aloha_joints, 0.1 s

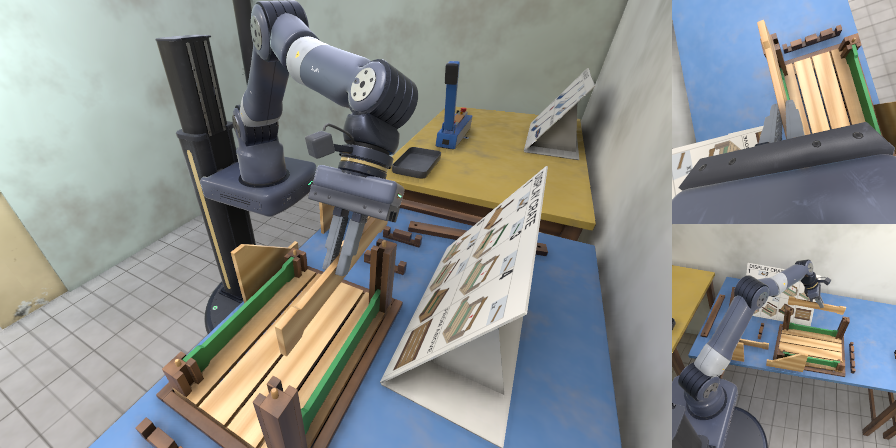R joints 31 53 42 -31 70 -114, 572 -439 1010, -2 -55 -84, -100 2 1, 9. Torso joints 460. Base. Camera 735 -723 1293, -41 72 -56, 88 48 -3
[0.549, 0.930, 0.731, -0.535, 1.222, -1.982, 0.08, 0.460, 0.000, 0.000, 0.000]

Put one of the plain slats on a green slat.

[0.567, 0.987, 0.671, -0.534, 1.209, -1.998, 0.00, 0.460, 0.000, 0.000, 0.000]
